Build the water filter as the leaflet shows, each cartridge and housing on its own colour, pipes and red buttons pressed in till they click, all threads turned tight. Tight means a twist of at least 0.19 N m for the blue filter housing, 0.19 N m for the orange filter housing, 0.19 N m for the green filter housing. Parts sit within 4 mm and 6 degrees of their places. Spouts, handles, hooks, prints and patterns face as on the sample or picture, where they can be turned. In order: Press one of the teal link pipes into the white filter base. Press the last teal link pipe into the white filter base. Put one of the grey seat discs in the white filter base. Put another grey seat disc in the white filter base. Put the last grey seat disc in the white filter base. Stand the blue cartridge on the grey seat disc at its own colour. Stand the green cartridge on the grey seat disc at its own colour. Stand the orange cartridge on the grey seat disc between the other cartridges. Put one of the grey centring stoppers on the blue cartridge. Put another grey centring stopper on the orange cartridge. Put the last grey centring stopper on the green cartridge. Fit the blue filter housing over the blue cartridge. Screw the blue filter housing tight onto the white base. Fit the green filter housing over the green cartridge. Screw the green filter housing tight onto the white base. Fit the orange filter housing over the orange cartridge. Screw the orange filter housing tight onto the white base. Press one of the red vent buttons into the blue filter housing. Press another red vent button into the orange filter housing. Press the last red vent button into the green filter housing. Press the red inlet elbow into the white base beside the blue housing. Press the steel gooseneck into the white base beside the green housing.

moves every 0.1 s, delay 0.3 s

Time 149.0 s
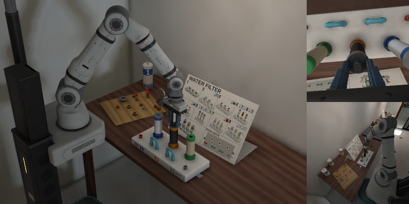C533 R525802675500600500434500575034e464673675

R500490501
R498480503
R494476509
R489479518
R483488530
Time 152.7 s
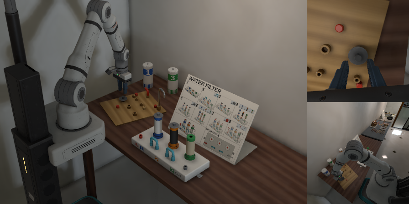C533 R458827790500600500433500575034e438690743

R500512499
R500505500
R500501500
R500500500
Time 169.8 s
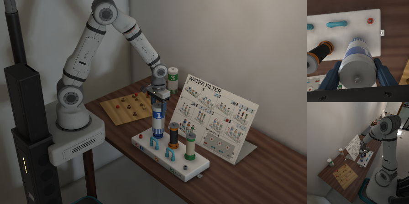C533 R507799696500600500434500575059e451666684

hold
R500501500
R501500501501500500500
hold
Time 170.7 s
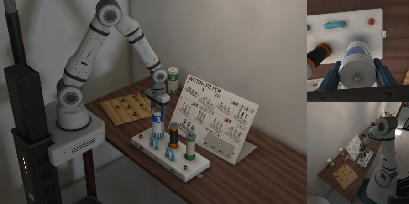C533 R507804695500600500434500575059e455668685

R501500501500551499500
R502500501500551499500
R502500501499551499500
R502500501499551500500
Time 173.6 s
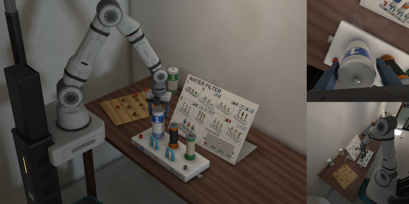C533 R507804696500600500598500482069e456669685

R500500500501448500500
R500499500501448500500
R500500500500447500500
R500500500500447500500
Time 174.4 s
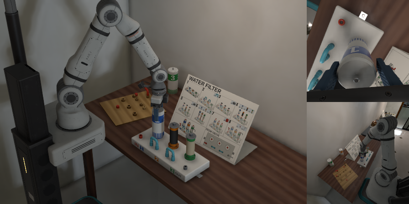C533 R507804696500600500517500599069e456668685

R500499500501447500500
R499500500501447500500
R500500499500447500500
R500500500500448500500
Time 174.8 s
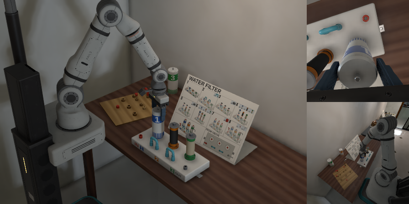C533 R507804696500600500442500581069e456669685

R500500500500448500500
R500500500500447500500
R500500500501447501500
R500500500501447501500
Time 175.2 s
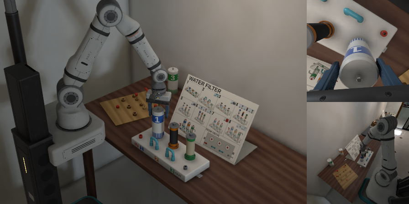C533 R507804696500600500401500516069e456668685

R500500500500448500500
R500500500500448500500
R500499500501451500482
R500499499501468500500
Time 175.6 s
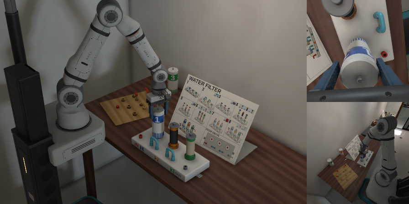C533 R507804696499600500420500440069e456669685

R499500500500491500500
R501500501500519500500
R501500501499542500500
R501500501499552499500
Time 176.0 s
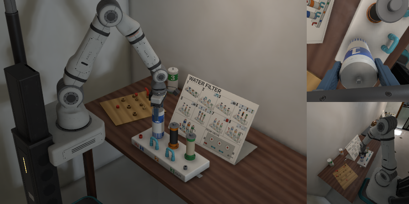C533 R507804695499600500473500404059e456669684

R501500501499554500500
R501500502499554500500
R501500502499554500500
R501500502499554500500
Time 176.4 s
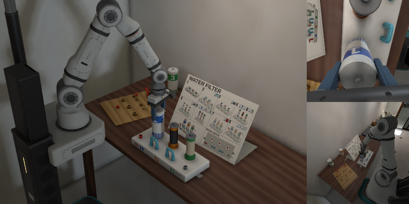C533 R507804695500600501432500427059e456668684

R501500502498554500500
R502500502498554500500
R502500502499554500500
R502500502499554500500
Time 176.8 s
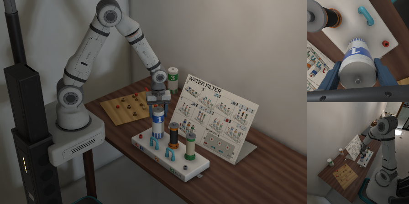C533 R507804695500600501400500498059e456668684

R502500502499554500500
R502500502499554500500
R502500501499554500500
R503500501499554500500
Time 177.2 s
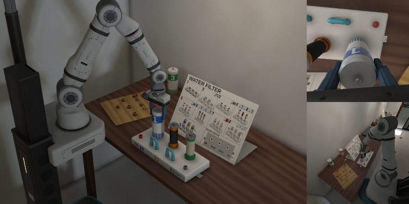C533 R507804695500600501428500570059e456668684

R503500501499554501500
R503500501499554501500
R503500501499554501500
R502500500499554501500
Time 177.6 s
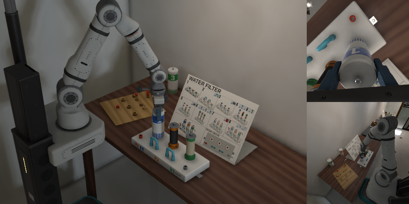C533 R507804695501600501500499600059e456668684

R502500500499554501500
R502500500499554501500
R502500500499553501500
R502500500499553501500
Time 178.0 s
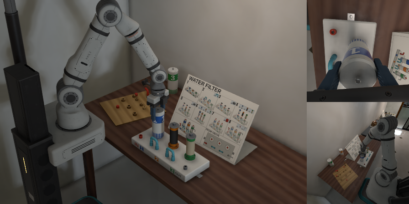C533 R507804696501600501571499570059e456668684

R502500500499554501500
R501500500499554501500
R501500500499554501500
R501500500499554501500
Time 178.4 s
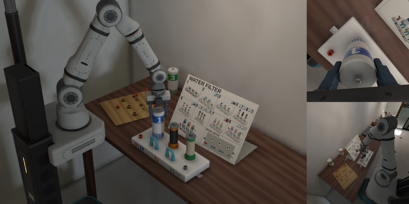C533 R507804696501600501600499499059e456668685

R501500500499550501500
R501500500500532501500
R501500500500512501500
hold
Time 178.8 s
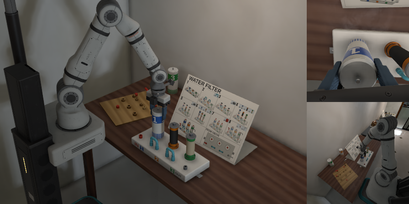C533 R507805696501600500569499428059e456669685

hold
R500500500500502501510
R500500500500499501500
R500500500500479501500
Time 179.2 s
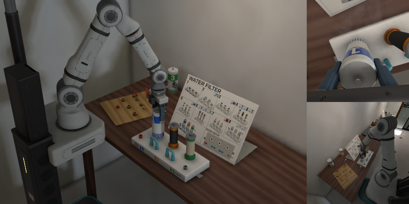C533 R507805695501600500547500412059e456669685

R500500500500459501500
R500500500500450501500
R500500500500448500500
R500500500501447500500
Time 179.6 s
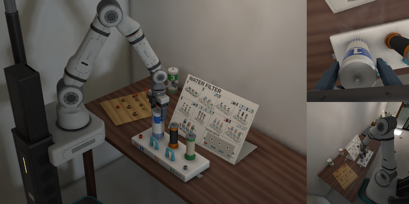C533 R507805695500600500564500423069e456669685

R500500500501447501500
R500500500500447501500
R500500500500447500500
R499499500501447500500
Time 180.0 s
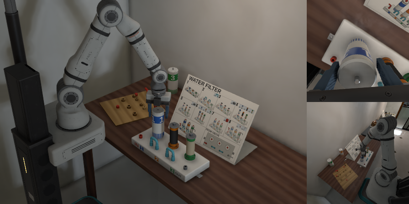C533 R507805696500600500600500491069e456669685

R500499500501448500500
R500500500500448500500
R500500500500447500500
R500500500500447500500
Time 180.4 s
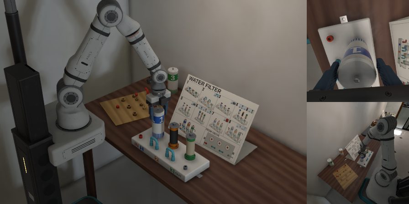C533 R507805696500600500576500565069e456669685

R500500500500447500500
R500500500500447501500
R500500500500448501500
R500500500501448500500
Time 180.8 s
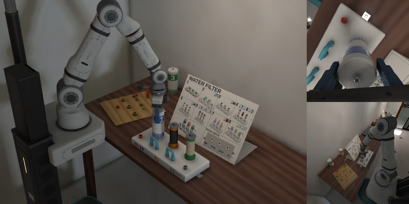C533 R507805696501600500507500600069e456669685

R500500500501447500500
R500499500500447500500
R500500500500447500500
R500500500500448500500
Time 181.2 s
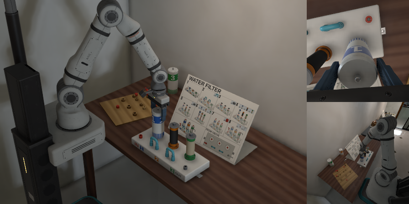C533 R507805696500600500434500575069e456669685

R500500500500448500500
R500499500500447500500
R500500500500447501500
R500500500501447501500
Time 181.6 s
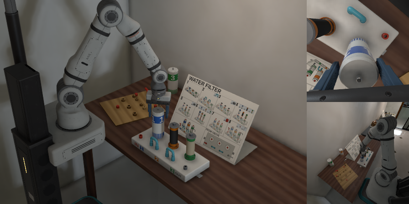C533 R507805696500600500400500506069e456669685

R500500500501447500500
R499500499501448500500
R499500500500451500482
R500500500500468500500
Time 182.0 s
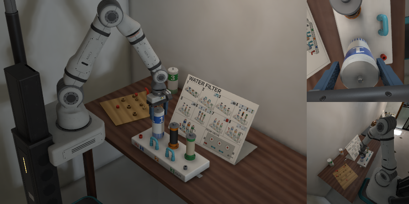C533 R508805696500600500426500432069e457669685

R500499500500491500500
R500499500500520500500
R501500501500542500500
R501500501500552500500
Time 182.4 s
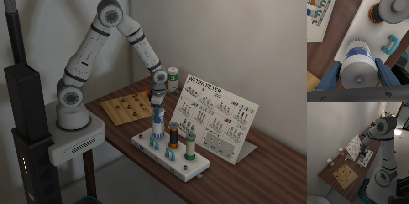C533 R507805695500600500475500403060e457669685

R501500501499554500500
R501500502499554500490
R501500502499554500500
R501500502499554500500
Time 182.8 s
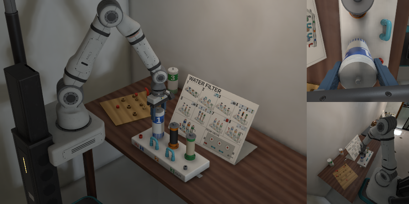C533 R507805695500600501425500434059e457669685

R501500502498553500500
R502500502498553500500
R502500502499554500500
R502500502499554500500
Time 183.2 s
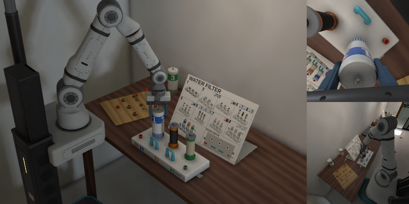C533 R507805695500600501400500508059e456669684

R502500502499554500500
R502500501499554500500
R502500501499554500500
R502500501499554500500
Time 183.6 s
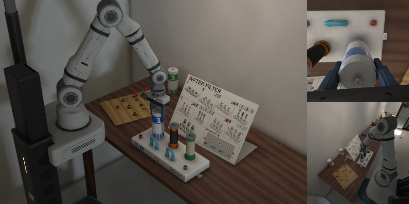C533 R507805695500600501435500576059e456669685

R502500501499554501500
R502500501499553501500
R502500501499553501500
R502500500499554501500
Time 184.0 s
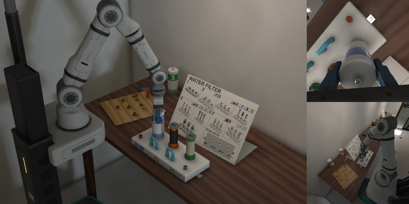C533 R507805695501600501510499600059e456669685

R502500500499554501500
R502500500499554501500
R502500500499554501500
R502500500499554501500
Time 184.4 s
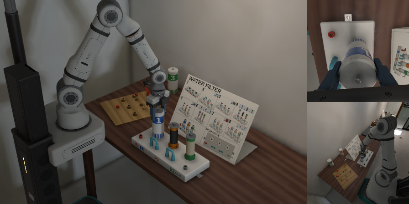C533 R507805696501600501578499563059e456669685

R501500500499554501500
R501500500499554501500
R501500500499554501500
R501500500499553501500
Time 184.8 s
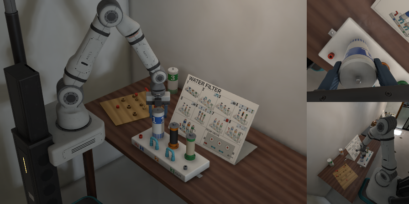C533 R507805696501600500599499489059e457669685

R501500500500550501500
R501499500500532501500
R501499500500512501500
hold
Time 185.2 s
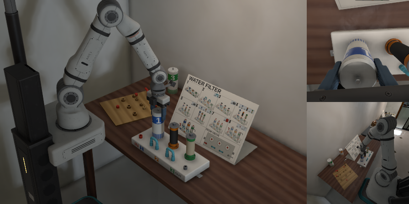C533 R507805695501600500562499422059e457669685

hold
R500499501500502501510
R500499501500499501500
R500499500500479501500
R500500500500459501500
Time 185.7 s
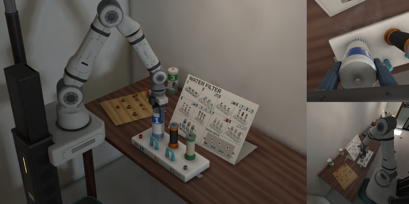C533 R507805695501600500547500412059e457669685

R500500500500450501500
R500500500500448501500
R500500500501447500500
R500500500501447500500
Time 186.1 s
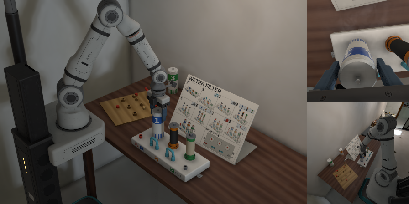C533 R507805696500600500571500429069e457669685

R500500500500447500500
R500500500500447500500
R500500500500447501500
R500500499500448501500
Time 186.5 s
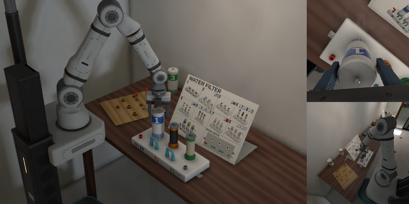C533 R507805696500600500600500501069e457669685

R500500500501448500500
R500500500501447500500
R500499500500447500500
R500500500500447500500
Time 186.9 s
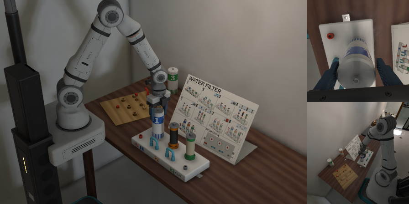C533 R507805696500600500570500572069e457669685

R500500500500448501500
R500500500500448501500
R500500500501447500500
R499500500501447500500
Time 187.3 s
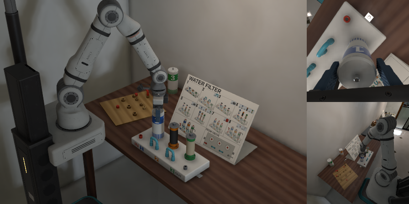C533 R507805696501600500497500600069e457669685

R500499500500447500500
R500499500500447500500
R500500500500448500500
R500500499500448500500
